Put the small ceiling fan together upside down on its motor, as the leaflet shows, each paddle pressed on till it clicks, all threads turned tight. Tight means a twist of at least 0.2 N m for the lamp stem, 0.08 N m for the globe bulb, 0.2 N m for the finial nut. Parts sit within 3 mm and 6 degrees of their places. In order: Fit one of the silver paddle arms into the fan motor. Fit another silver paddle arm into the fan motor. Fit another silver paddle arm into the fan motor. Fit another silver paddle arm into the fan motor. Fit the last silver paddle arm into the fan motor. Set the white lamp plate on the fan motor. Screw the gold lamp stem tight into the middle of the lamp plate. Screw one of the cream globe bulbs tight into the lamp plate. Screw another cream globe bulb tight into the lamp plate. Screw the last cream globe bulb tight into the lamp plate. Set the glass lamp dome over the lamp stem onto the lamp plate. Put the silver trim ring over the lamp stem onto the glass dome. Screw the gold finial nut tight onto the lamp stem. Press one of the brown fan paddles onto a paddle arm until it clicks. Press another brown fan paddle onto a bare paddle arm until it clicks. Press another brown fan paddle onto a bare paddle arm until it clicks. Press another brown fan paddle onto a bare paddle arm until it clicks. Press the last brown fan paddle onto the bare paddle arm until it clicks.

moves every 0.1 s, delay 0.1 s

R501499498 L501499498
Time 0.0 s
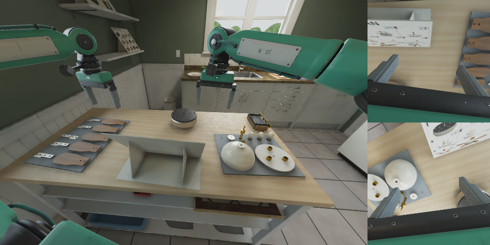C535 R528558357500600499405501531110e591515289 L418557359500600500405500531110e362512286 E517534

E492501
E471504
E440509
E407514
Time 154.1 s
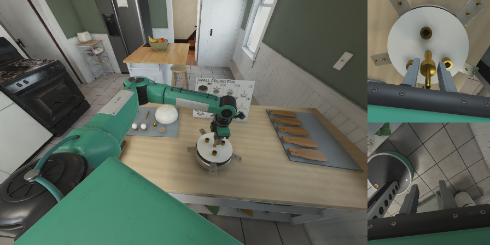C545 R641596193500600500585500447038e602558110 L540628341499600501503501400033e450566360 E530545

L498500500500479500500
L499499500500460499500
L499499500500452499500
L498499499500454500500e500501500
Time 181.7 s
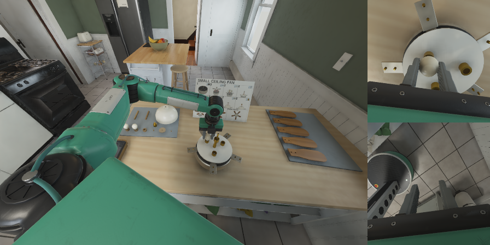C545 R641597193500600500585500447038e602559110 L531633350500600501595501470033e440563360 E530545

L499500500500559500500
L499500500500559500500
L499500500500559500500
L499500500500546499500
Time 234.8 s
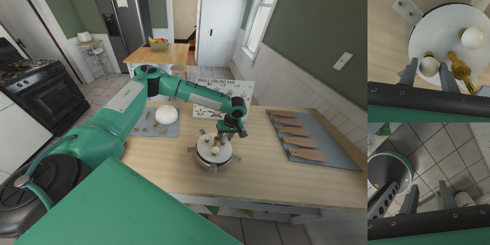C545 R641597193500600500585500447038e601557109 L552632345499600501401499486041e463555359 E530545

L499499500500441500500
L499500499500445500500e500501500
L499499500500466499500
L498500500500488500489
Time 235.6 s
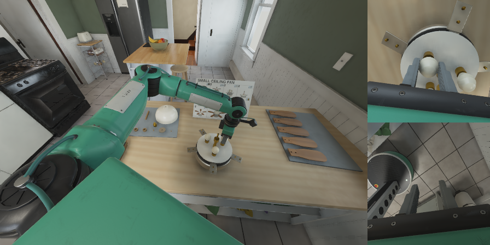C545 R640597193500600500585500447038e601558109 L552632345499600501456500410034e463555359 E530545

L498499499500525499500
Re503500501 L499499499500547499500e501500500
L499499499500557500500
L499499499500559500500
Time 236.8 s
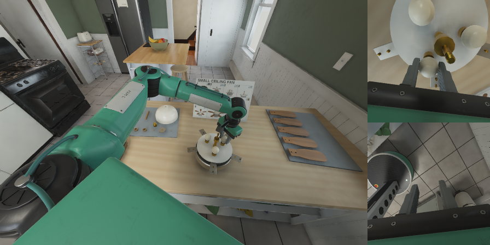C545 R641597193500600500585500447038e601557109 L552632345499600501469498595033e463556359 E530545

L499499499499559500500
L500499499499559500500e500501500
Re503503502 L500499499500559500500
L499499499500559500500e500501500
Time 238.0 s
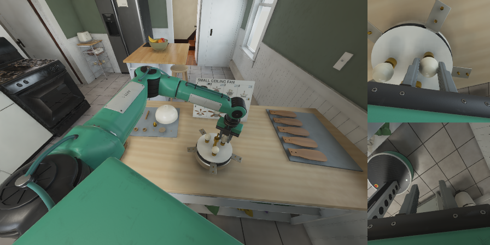C545 R641596192500600500585500447038e601557109 L552632345500600501577501437033e463556359 E530545

L499499498500559500500
L499499499500555500500e503500499
L498499499500534500500
L498499499500512500500
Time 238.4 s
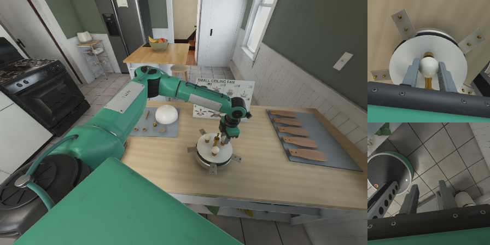C545 R641596193500600500585500447038e601557109 L553632345500600501507501400033e463555359 E530545

hold
hold
L499499499500500500510
L499499499500500500507
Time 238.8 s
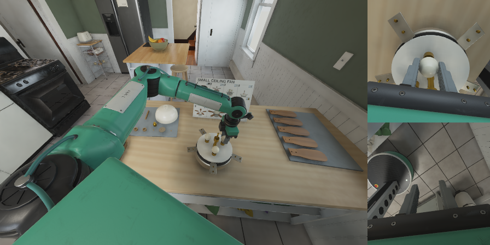C545 R640596193500600500585500447038e601557109 L552632345500600501502501400033e463555359 E530545

hold
hold
L498499500500495500500
L498499500500475500500
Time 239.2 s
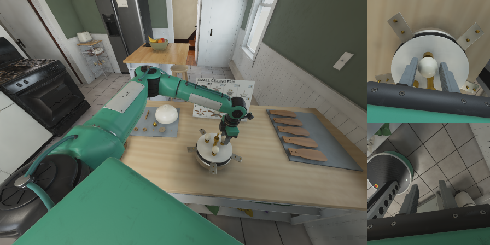C545 R641596193500600500585500447038e602557110 L552632345500600501503501400040e463555359 E530545

L498499500500453500500e501500500
L499499499500443500500
L499499499500442500500e501500500
L499500500500441500500
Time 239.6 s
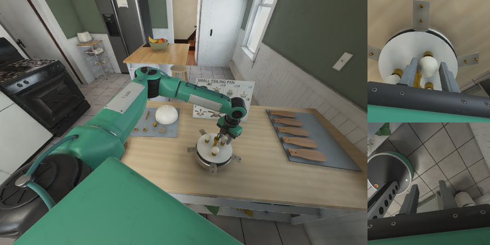C545 R641597193500600500585500447038e601557109 L552633345499600501574501433040e463557359 E530545

Re503499501 L499499500500441500500e502498500
L498500499500442500500
L498499499500441500500e500500500
Re502503501 L498499500500442500500
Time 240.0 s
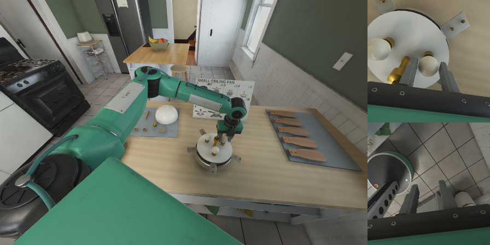C545 R640597193500600500585500447038e601557109 L552633345500600501600500504040e463556359 E530545

L499499500500441500500e501499500
L499499500500442500500
L499499499500441500500e503499499
L498499499500441500500
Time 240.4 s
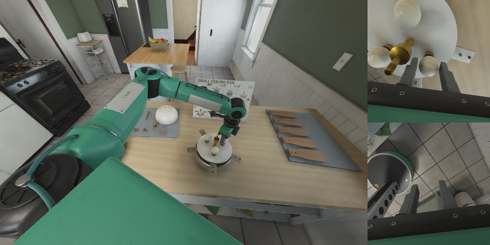C545 R641597193500600500585500447038e601557109 L552633345500600501560499580040e463556359 E530545

L499498499500441500500e501500500
L499499500500442500500
Re502498501 L498500500500441500500e502499500
L498500500500442500500
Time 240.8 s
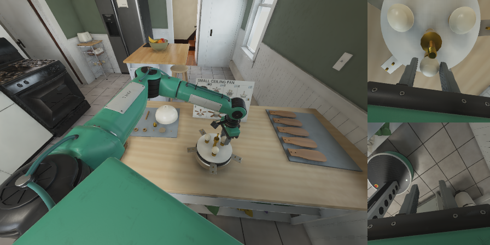C545 R641597193500600500585500447038e601557109 L552633345499600501475499597040e463556359 E530545

Re503500501 L499499500500441500500e501499500
L499499499500441500500
L499498499500442499500e500500500
L498499499500442499500
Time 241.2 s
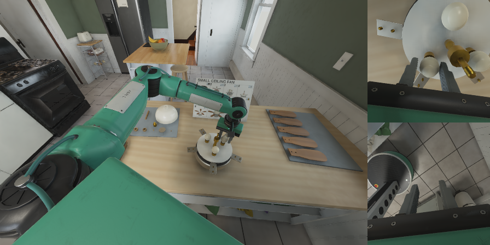C545 R640596193500600500585500447038e601557109 L553632345499600501409499541040e463555359 E530545

L498499500500441500500e500499500
Re502502501 L498500500500442500500
L499499500500442500500e501499500
Re503502502 L499500499500442500500
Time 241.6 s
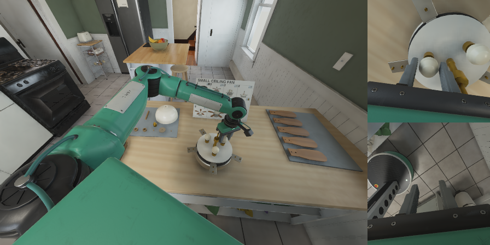C545 R641597193500600500585500447038e601557109 L552633345499600501417500445040e463555359 E530545

L499499499500446499500e500499500
L498499499500467500500
L498498500500489500489
hold
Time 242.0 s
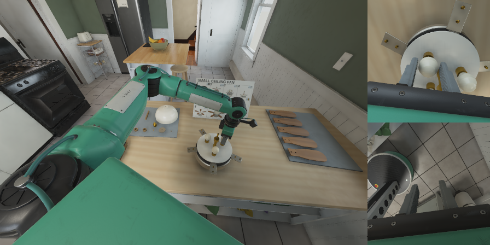C545 R641597193500600500585500447038e601557109 L552632345499600501455501411040e463555359 E530545

L498500499500500500500
hold
L498500499500504500500
L498500499500525500500
L498500499500547500500e500501500
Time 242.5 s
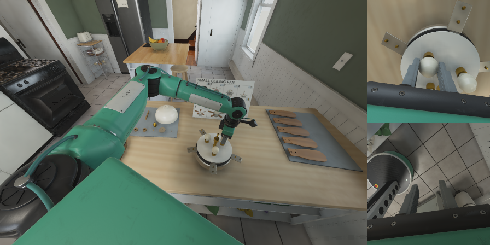C545 R640597193500600500585500447038e601557109 L552632345499600501449501414033e463555359 E530545

L498500499500557500500
Re503499501 L499500499500559500500e501500500
L499500500500559500500
L499500500500559500500e500501500
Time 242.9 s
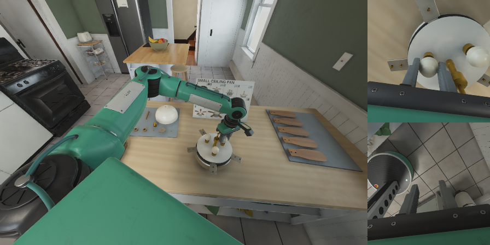C545 R640597193500600500585500447038e601557109 L552633345499600501405500470033e463555359 E530545

L499500500500559500500
Re503499501 L499500500500558500500e501500500
Re502504501 L499500500500558500500
L500500499500559500500
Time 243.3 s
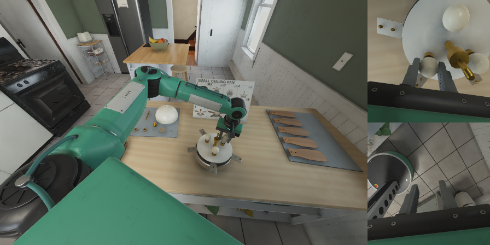C545 R641597193500600500585500447038e602557109 L552633345499600501417499556033e463556359 E530545

L500500499500558500500e500502500
L500500499500558500500
L500500499500559500500e501501500
L500500499500559500500
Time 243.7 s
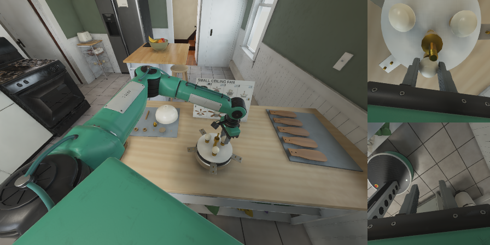C545 R641596193500600500585500447038e602558109 L552632345499600501491499600033e463556359 E530545

L500500499500559500500e503500499
L500500498500559500500
L500500498500559500500e501501500
L500500498499559500500
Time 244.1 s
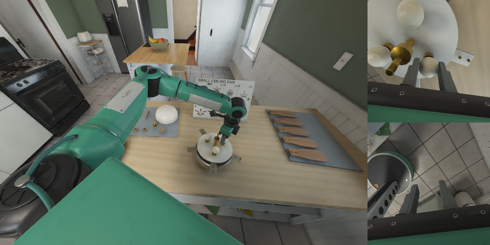C545 R641596193500600500585500447038e602558109 L552632345499600502572500569033e463555359 E530545

L500500498499558500500e501501499
L499500498500558500500
L499500498500559500500e500501500
L499500498499558500500
